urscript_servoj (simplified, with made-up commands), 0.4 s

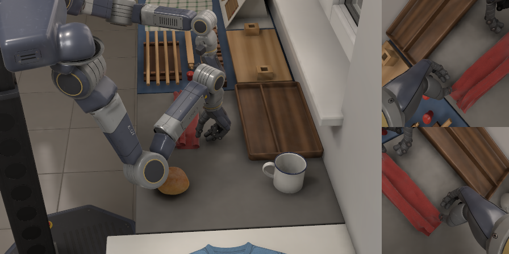R joints 36 34 -60 97 32 -100 35, 432 -122 29, -47 13 -87, 88 1 -47, 18, tips 15 30 125, 24 63 126, 7 63 125, -10 40 66, -21 39 60. L joints 24 60 -74 71 62 -83 12, 503 83 29, -47 13 -87, -74 49 47, 18, tips 15 -30 125, 23 -63 125, 6 -63 125, -10 -40 66, -22 -39 60. Torso joints 530. Base. Camera -55 -1379 1155, 26 73 -63, 94 -34 0
right: servoj([0.6326, 0.5892, -1.0450, 1.6861, 0.5569, -1.7523, 0.6173])
right: rq_move(208)
right: set_thumb([0.015, 0.030, 0.125])
right: set_index([0.024, 0.063, 0.126])
right: set_middle([0.007, 0.063, 0.125])
right: set_ring([-0.010, 0.040, 0.066])
right: set_little([-0.021, 0.039, 0.060])
left: servoj([0.4259, 1.0462, -1.2981, 1.2347, 1.0834, -1.4440, 0.2091])
left: rq_move(208)
left: set_thumb([0.015, -0.030, 0.125])
left: set_index([0.023, -0.063, 0.125])
left: set_middle([0.006, -0.063, 0.125])
left: set_ring([-0.010, -0.040, 0.066])
left: set_little([-0.022, -0.039, 0.060])
set_torso([0.530])
set_base([0.000, 0.000, 0.0000])

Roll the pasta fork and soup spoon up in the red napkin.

right: servoj([0.6460, 0.5834, -1.0577, 1.7853, 0.5130, -1.7855, 0.6449])
right: rq_move(142)
right: set_thumb([0.015, 0.014, 0.125])
right: set_index([0.024, 0.078, 0.126])
right: set_middle([0.007, 0.079, 0.125])
left: servoj([0.4896, 1.0481, -1.3067, 1.3645, 1.0563, -1.4462, 0.2476])
left: rq_move(141)
left: set_thumb([0.015, -0.014, 0.125])
left: set_index([0.023, -0.080, 0.125])
left: set_middle([0.006, -0.078, 0.125])
left: set_ring([-0.010, -0.041, 0.066])
left: set_little([-0.021, -0.039, 0.060])
set_base([0.000, 0.000, 0.0001])
